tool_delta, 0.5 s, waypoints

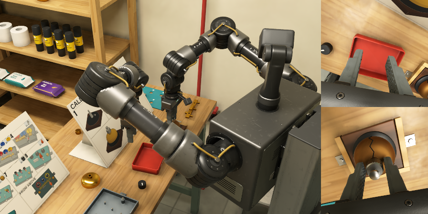R 42 1003 1268, 0 100 0, -48 0 -88, 31. L -117 940 1085, 0 100 0, 20 0 98, 38. Base. Camera 1929, 0 59 80, 100 1 0

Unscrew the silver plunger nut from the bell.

R500500500500499628500 L500500500 B500500500
